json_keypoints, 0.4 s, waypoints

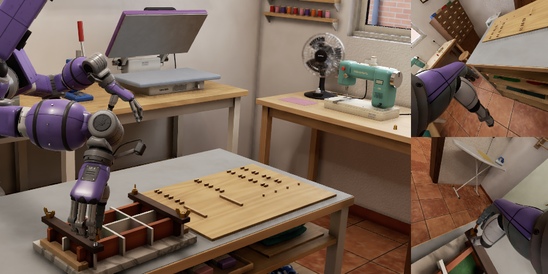R 518 -635 115, 0 0 -100, -22 -98 0, 30, tips 15 23 125, 21 71 126, 4 65 124, -12 64 121. L 455 302 121, 0 0 -100, -100 0 0, 96, tips 15 12 123, 21 -106 124, 4 -106 125, -13 -107 122. Base. Camera 729 -1794 654, 1 96 -27, 100 0 4
{"right": {"points": [518.7, -634.6, 235.0, 523.8, -610.4, 115.0, 512.9, -658.7, 115.0], "thumb": [15.2, 23.2, 124.6], "index": [21.0, 70.6, 125.6], "middle": [3.8, 65.0, 124.3], "ring": [-12.5, 63.8, 121.4]}, "left": {"points": [455.4, 301.6, 241.4, 397.2, 301.6, 121.5, 513.2, 301.8, 121.3], "thumb": [15.0, 12.0, 123.1], "index": [21.1, -105.6, 124.2], "middle": [4.0, -106.2, 125.3], "ring": [-12.6, -106.9, 121.5]}, "base": [0.0, 0.0, 0.000]}

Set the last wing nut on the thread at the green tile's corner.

{"right": {"points": [517.1, -635.2, 225.2, 520.6, -618.2, 105.2, 513.0, -651.8, 105.2], "thumb": [15.9, 33.2, 122.6], "index": [20.5, 61.5, 123.6], "middle": [3.7, 65.6, 124.0], "ring": [-12.5, 63.7, 121.4]}, "left": {"points": [455.6, 301.6, 241.2, 397.3, 301.6, 121.4, 513.3, 301.7, 121.1]}}
